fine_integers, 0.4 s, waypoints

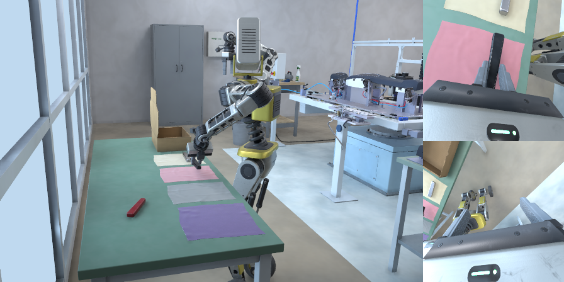R 268 -302 431, 0 0 -100, 0 -100 0, 110. L 149 367 60, 40 -47 -79, -77 -64 0, 24. Base. Camera -593 1847 580, 40 -88 -25, -91 -41 2
26795,-30154,43090,31414,-22,0,11000,14905,36673,6043,24815,-11596,8533,2415,0,0,0

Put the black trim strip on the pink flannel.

26803,-30151,43090,31415,-20,2,11000,14844,36583,5132,24820,-11585,8512,1416,-33,1,0
